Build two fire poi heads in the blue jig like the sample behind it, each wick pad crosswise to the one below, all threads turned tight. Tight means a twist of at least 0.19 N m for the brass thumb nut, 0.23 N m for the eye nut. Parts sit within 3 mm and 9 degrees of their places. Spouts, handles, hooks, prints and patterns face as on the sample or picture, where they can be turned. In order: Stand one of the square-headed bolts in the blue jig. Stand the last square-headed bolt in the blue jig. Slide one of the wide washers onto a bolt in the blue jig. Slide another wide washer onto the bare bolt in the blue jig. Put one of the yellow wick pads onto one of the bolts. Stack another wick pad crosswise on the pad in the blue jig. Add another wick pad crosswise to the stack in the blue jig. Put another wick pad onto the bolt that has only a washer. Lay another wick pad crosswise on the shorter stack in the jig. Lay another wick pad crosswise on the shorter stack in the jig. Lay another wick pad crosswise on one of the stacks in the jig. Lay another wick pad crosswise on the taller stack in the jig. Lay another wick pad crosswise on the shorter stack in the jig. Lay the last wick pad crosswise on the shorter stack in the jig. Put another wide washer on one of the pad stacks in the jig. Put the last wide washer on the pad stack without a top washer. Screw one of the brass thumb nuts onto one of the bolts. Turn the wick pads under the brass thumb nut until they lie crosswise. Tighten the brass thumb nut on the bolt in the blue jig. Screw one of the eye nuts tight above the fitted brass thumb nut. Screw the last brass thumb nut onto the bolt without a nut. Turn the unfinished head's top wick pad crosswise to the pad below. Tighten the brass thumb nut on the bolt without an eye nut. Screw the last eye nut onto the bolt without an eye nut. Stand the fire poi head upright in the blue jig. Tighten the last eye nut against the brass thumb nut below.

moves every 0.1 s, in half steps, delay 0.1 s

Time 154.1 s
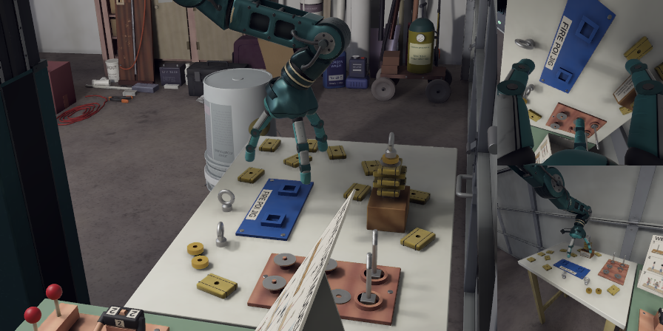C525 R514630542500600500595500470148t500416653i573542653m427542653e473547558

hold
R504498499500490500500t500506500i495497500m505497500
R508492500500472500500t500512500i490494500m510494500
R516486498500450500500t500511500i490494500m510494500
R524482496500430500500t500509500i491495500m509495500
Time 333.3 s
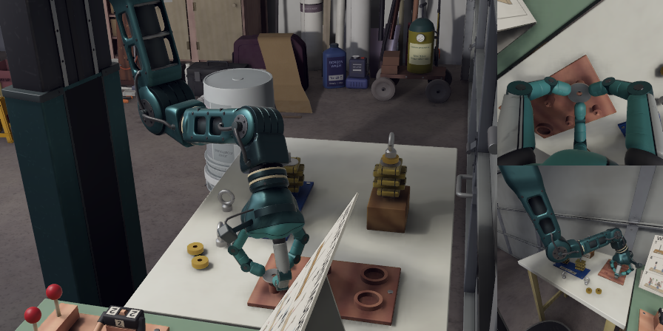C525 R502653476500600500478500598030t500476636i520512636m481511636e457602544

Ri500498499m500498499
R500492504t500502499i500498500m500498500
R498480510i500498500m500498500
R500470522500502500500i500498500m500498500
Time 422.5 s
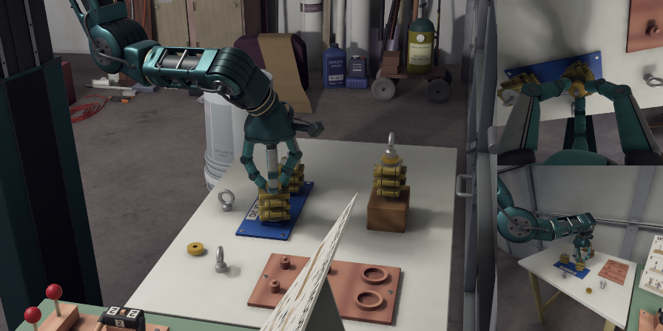C525 R503638533500600500416501445025t500475653i515508651m483510652e435577562

R502500499500450500500i501501500
R501500497500450500500
R500498500500458500500i500500499m499500499
R500500500500476500500
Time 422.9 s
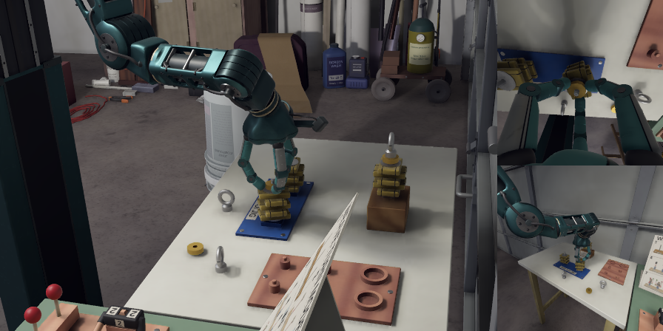C525 R504638533500600500437500422028t500474652i516509651m482511651e439574558

Rt500501500
hold
R498498501
Rm501500500
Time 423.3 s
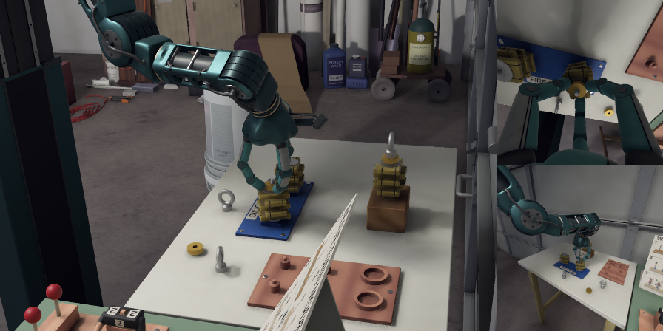C525 R504638533501600500446501416028t500474652i516509650m481511651e441573557

R500500500
Rt500501501i504502502m499501502
Rt500504501m501500502
Rm502499501
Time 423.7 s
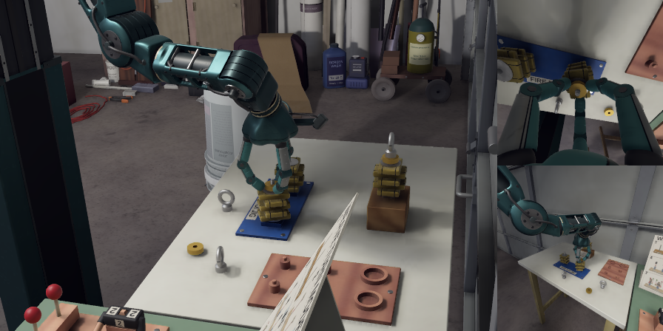C525 R503638533500600500445501416029t500475652i518510651m480511652e441573557

Rt500506500m504498500
Rt500506500m504497500
Rt500503498i497498499m503498498
R500500500t500505497i493496497m508495496
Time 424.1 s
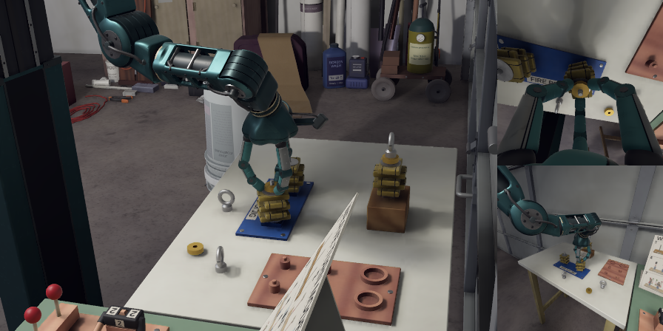C525 R503638533500600500445501416027t500480653i520511652m481511653e441573557

Rt500508495i488493495m513493493
Rt500507497i491495497m511494495
Ri493496497
hold
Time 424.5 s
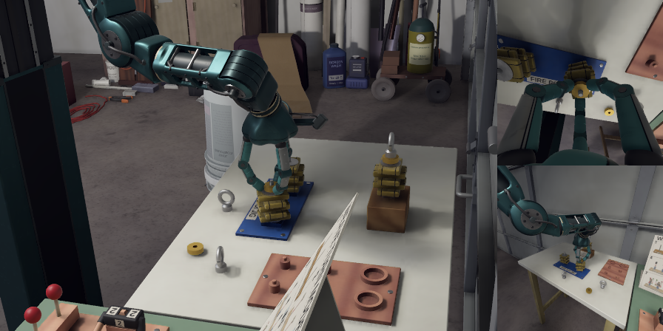C525 R503638533500600500445500416024t500480652i518510652m482510652e441573557

hold
R501500502500520500500t500512495i486492493m517490491
R503500505499542503500t500519490i477487485m526485483
R503500505501552502500t500521489i474486483m528484481
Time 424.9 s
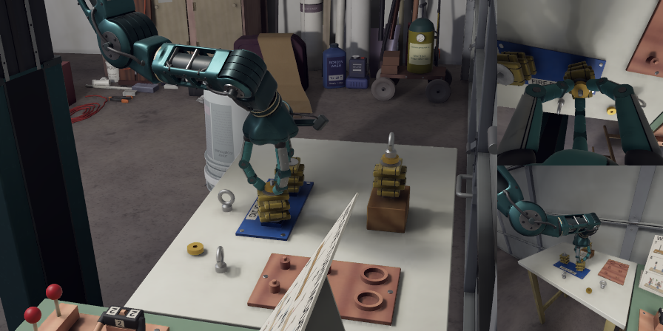C525 R504638533500600500438500422023t500481652i517510652m482510652e440573557

R502500504500550500500t500522488i473485482m530483479
R501500502499532498500t500523486i470484479m534480474
Rt500526484i468482475m537478470
Rt500527483i466482474m538478468
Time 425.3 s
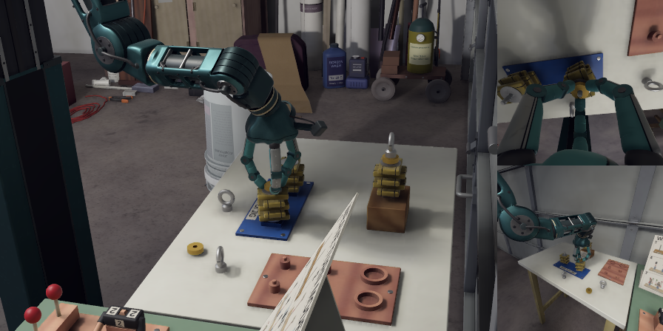C525 R504638533500600500419500442021t500482651i516509651m482511652e436576561

Ri467482474m537478469
R501500502500506500500i467482474
R500500500500518500500i467483474
R500500500500534500500i467483474
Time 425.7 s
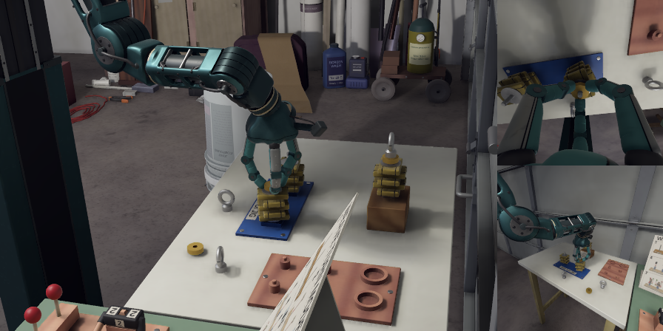C525 R504638533499600500416499446021t500483651i516509650m482511652e436577562

R500500500499542498500i467483474
R501500502499540498500t499526484i467484475m538478469
R501500502500526500500t499526484i466484474
Rt499526484i466484474
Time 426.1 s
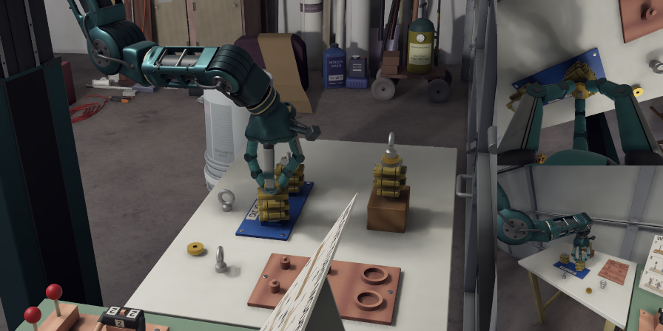C525 R504638533499600500406499466021t500483651i516509650m481511652e433578564

Rt499526484i466484474
Rt499526484i466484474m538478468
R501498502499508498500t499526484i466485474
R500500500499526498500t499526484i466485474
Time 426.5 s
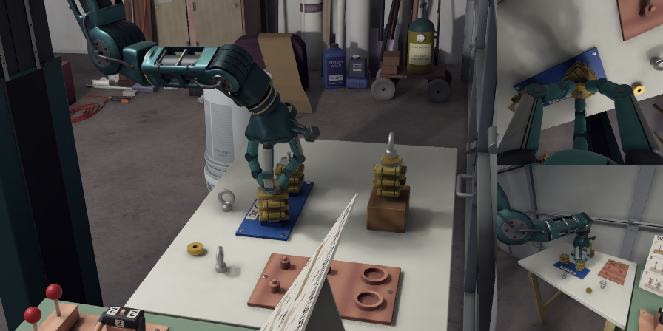C525 R504638533499600500405499468021t500483651i516509650m481511652e433578564

R500500500499546498500t499526485i466485475
R501500502500558500500t499526485i466485475
R501500502500558500500t499529483i467485476m537478468
R502500499499538498500t499531481i468486476m535479469
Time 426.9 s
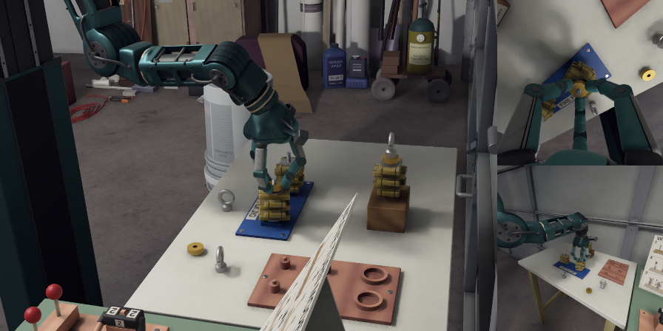C525 R504638533499600500400499499021t500478653i515509650m485509650e431580567

Rt499533481i468485477m533480471
Rt499531481i466484475m533480471
Rt499529483i463482473m533480472
Rt499528483i463482473m532480473
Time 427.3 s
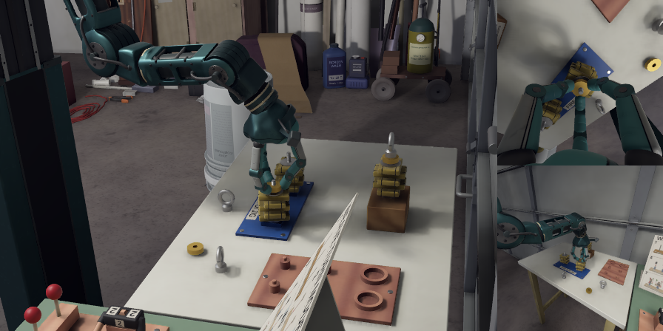C525 R504638533500600500400500509021t500481651i518511651m486508650e429580569

R500500500t500518491i475488486m521487486
R498500501501500502500t500503498i495498498m504497498
R498502501501496502500t500499500i501500500m499500500
R498502501500488500500t500499500
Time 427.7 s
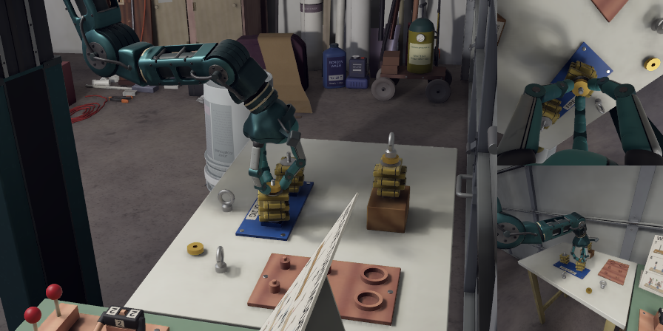C525 R504638533500600500400500509023t500480652i519511652m485508650e430580569

R498502501500474500500t500499500i501501500m499500500
R498502501500446500500t500499500
R500500500500422500500
R501500497502414499500m500500499
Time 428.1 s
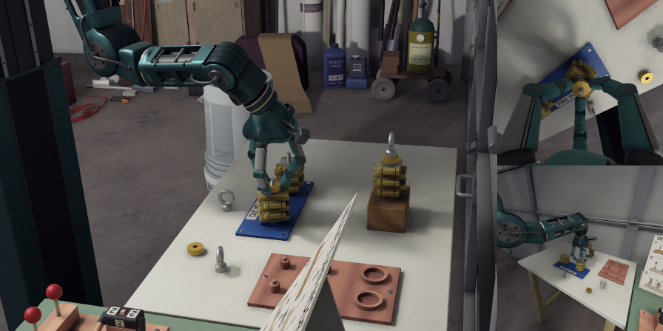C525 R503638534499600500402499480027t500478652i521512652m484509650e430580567

R501500497502414499500
R502500499500414500500t500500499i500500499
R502498499500418500500
R502498499501430502500
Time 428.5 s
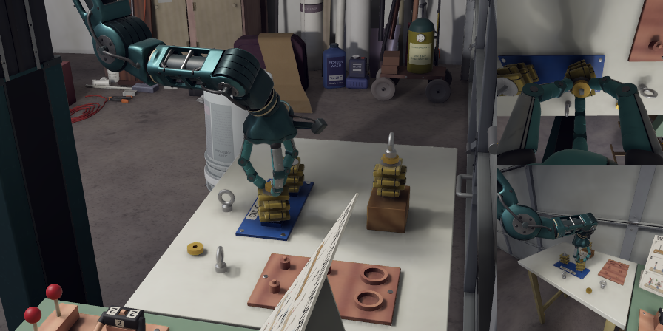C525 R503638533500600499433500426028t500478651i522512652m483510650e437576560

R500500500503450501500
R500500500500474500500i499499500
hold
R500498500500500500500
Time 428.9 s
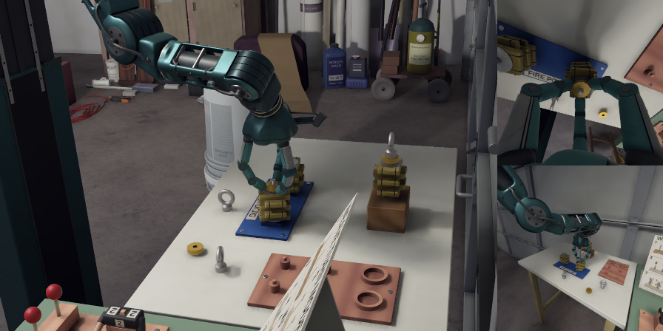C525 R503638533500600500458500409028t500477651i522512651m483510650e443571556

hold
hold
hold
Rt500502501i498499501m499500503
hold
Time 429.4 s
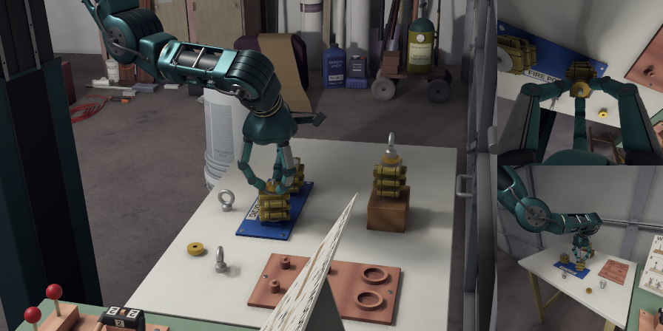C525 R503638533500600500458500409028t500477651i521512651m483510650e443571556

Rt500502501i497498501m500500502
Rt500504500i500500501m498501500
Rt500501500i497499499m503498499
Rt500505498i492495496m509495496
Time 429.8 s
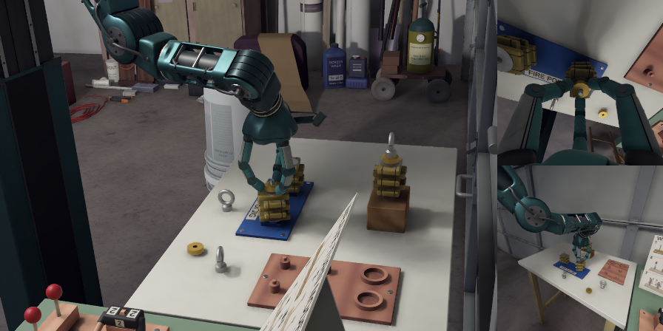C525 R503638533500600500457500410027t500480652i520512653m481511653e443571556

Rt500508496i486492493m514492493
Rt500509496i486492493m514492493
hold
Rt500509496
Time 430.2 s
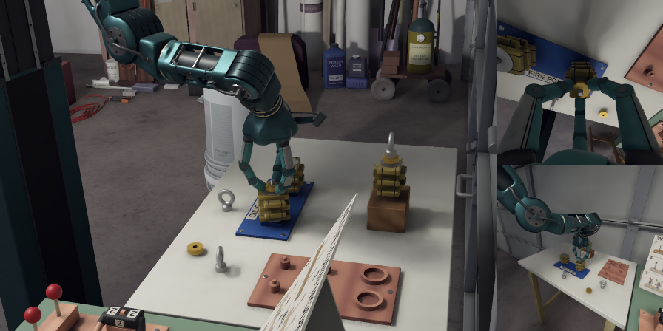C525 R503638533500600500457500410024t500480652i519511652m483510652e443571556

hold
Rt500506497i491495496m509495496
hold
hold
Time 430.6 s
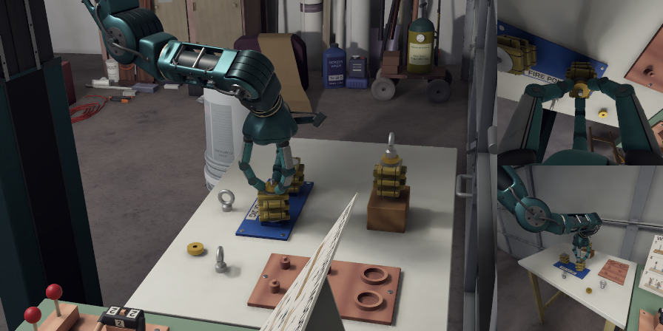C525 R503638533500600500457500409024t500480652i519511652m483510652e443571556

R503500501500522500500i491495496
R503500501500542500500t500512495i484491492m516491492
R503500501499552498500t500519490i475486485m525486485
R503502501499550498500t500525486i471483480m530483479
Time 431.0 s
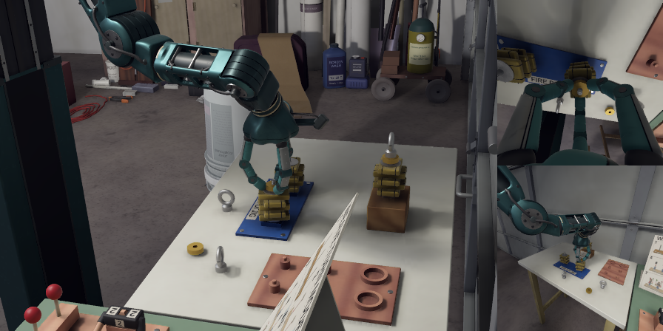C525 R504638533499600500441500419023t500480652i518510652m484509652e441573557

R503502501500532500500t500528483i467481475m531482476
Rt500528482i462478470m533481473
Rt500527483i461478468
Rt500526484i462478470
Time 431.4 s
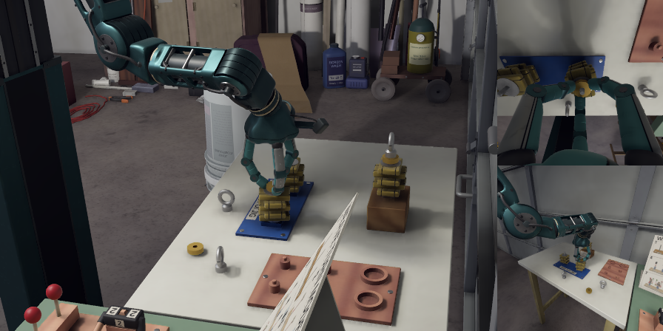C525 R504638534499600500427500431020t500483650i520511652m486508651e438575560

R500500500t500520489i470482480m525486482
R500498500t500507497i488493495m509495495
Rt500499500i500500501m499500500
Rt500499500i501500500
Rt500498500m499501500
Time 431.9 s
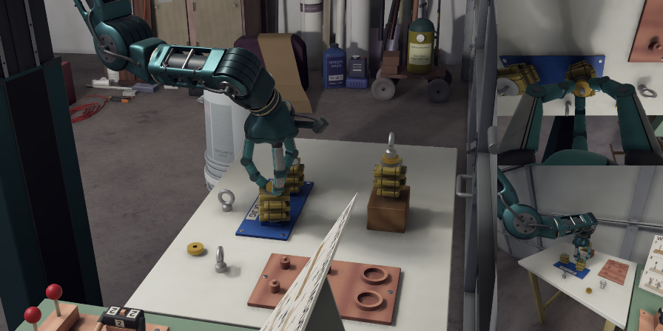C525 R504638533500600500427500431023t500482651i521512653m485508651e438575560

Rt500498499i501501499m499501499
Rt500495500i503502499m495503500
Rt500493501m492504501
Ri502501500
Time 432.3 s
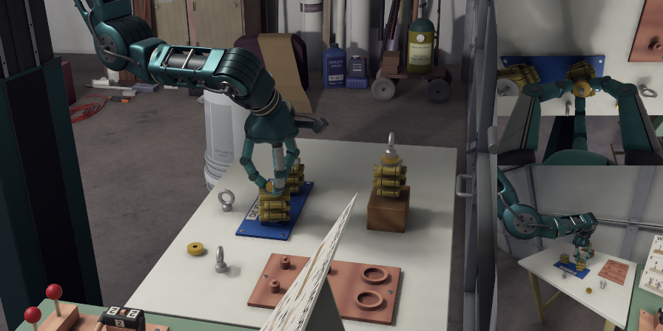C525 R504638533500600500427500432029t500479650i523513652m483510651e438575560

hold
Rt500499501
Rt500501501i498499500m501499501
R496500497499502498500t500503499i495497498m505497498
R494500496499504498500t500513495i482490492m517490492
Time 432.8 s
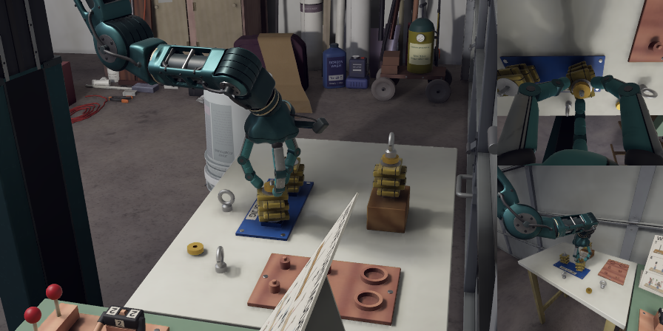C525 R504638533500600500427500432039t500473652i524514652m476514652e438575560

R495500498500510500500t500503499i497498499m503498499
R497500499500514500500t500508497i491495496m510494496
R500500500500510500500t500495502i505503503m494503503
Rt500495502i505503503m494504503
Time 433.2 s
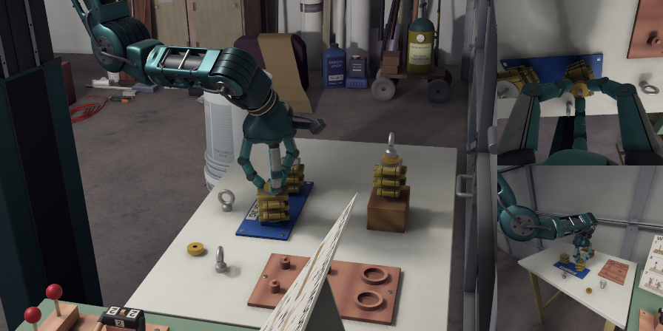C525 R503638533500600500422500437025t500479651i518510650m483510650e436576561

Rt500494503i506503503m493504503
Rt500498501i502501501m497502501
Rt500501500m500500499
Ri499499499m501499499
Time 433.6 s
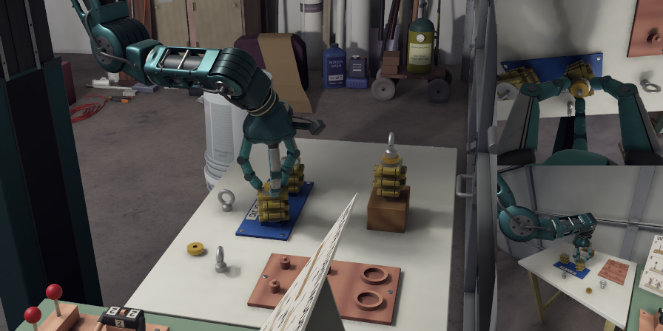C525 R503638533500600500422500438037t500473653i523513653m477513653e436576561

Rt500504499i496498499m504498499
Rt500506499i495497499m504498500
Rm504498500
Rt500502500i496498500m504498500
Rt500498500i501500500m504498500
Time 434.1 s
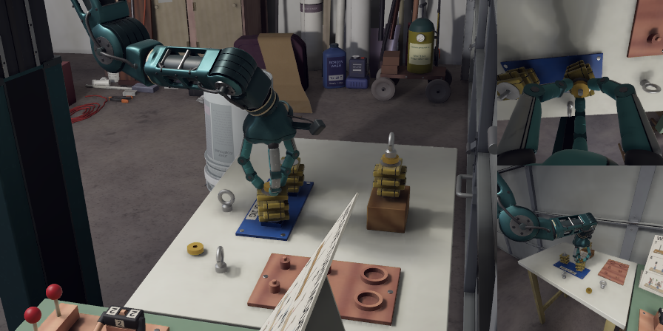C525 R503638533500600500422500438028t500478652i519511652m481511652e436576561

Rt500501500i499500500m501500500
Rt500505498i495497497m504497497
Rt500509497i490494495m509495495
Rt500507497i491495496m508495496
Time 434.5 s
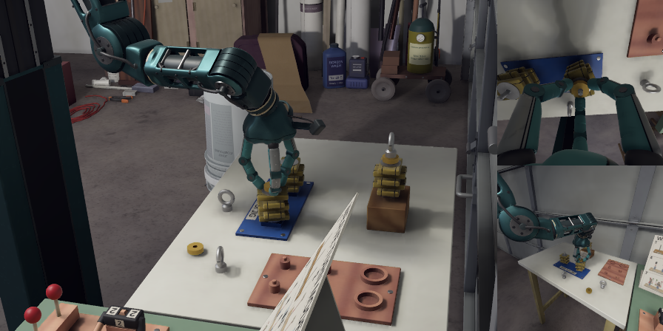C525 R503638533500600500422500438025t500479652i519511652m482510652e436576561

Rt500507497i490495496m509495496
hold
hold
R500498500500476500500t500512495i484491492m515491492
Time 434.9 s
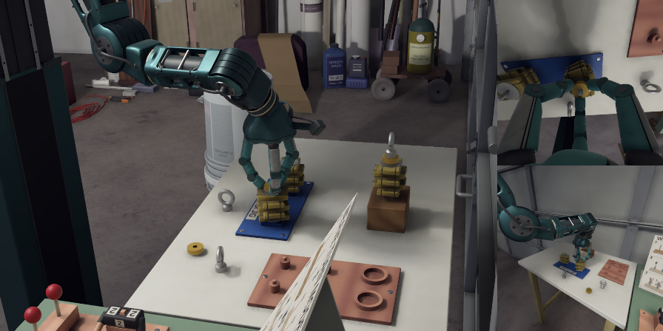C525 R503638533500600500422500438024t500480652i518510652m483510652e436576561

R501498502500454500500t500520490i475486484m524486484
R501500502500444500500t500522488i472484481m527485482
R501500502500446500500t500521489i472485482m526485483
R500498500500466500500t500522488i470483480m527485482
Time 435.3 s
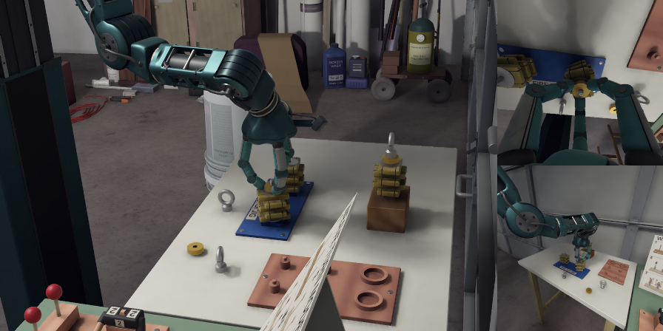C525 R503638533500600500441500419022t500481651i518510652m484509651e439574558

Rt500524486i466481475m529484479
R500498500t500527484i463479471m532482476
Rt500528483i461478469m533482474
R500498500500494500500i461478469m533482474
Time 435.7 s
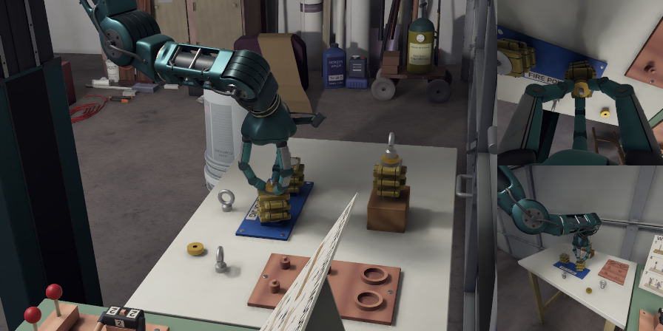C525 R503638533501600500453500412021t500482651i519511652m486508650e442572556

R500498500500476500500i462479470m533482474
R500498500501458502500m532483474
R500498500501448502500m532483474
R500498500500448500500m532483474
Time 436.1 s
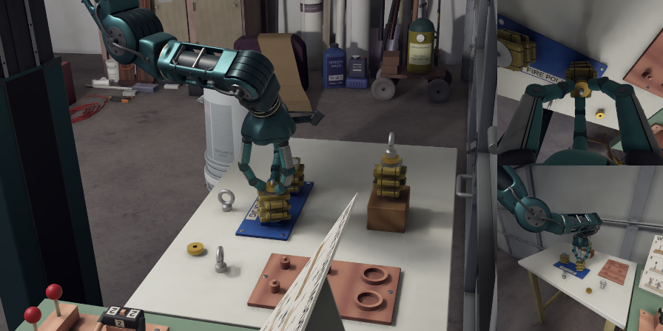C525 R503638533500600500471500404021t500482651i519511652m486508650e446569554

R501498502502466499500i462479469m532483474
R501498502i462479469m533484474
Ri461479469m533484475
Ri461479469m533484475
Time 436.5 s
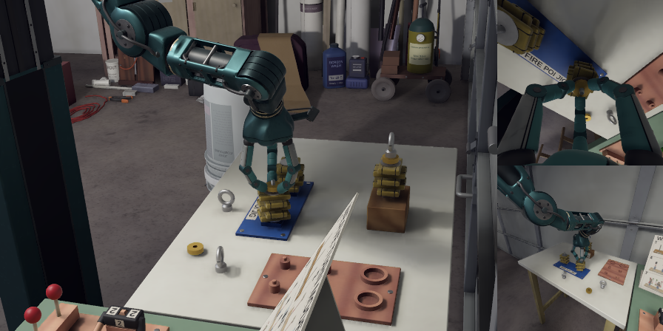C525 R503638533501600500490500401021t500482651i519511652m486508650e448567553

Rt500521488i469483479m526487482
Rt500507497i488493495m510495496
Rt500499500i500500501m499500500
Rt500499500i501500500
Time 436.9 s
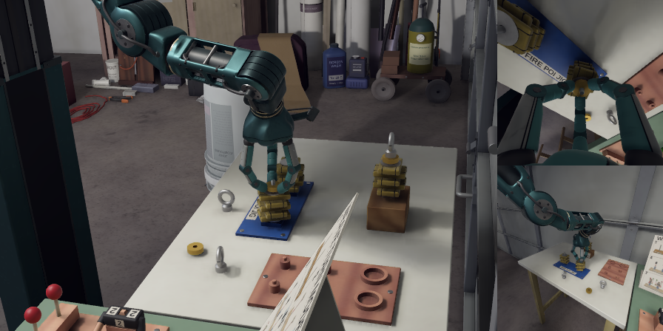C525 R503638533501600500490500401022t500482651i520511653m485508651e448567553

Rt500499499i501500499m499501499
Rt500498500i501500499m499501500
Rt500494500i504502499m494503500
Rt500487501i510506500m486508501
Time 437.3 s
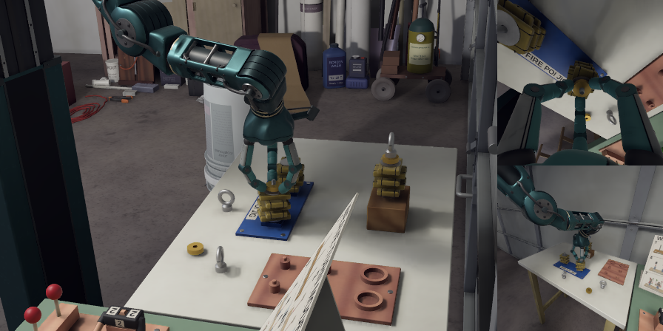C525 R503638533501600500490501400027t500479651i522513652m483510651e448567553

Rt500483501i513508500m482510501
Rt500483501i513508500m483510501
Rm490506501
Rm495503500
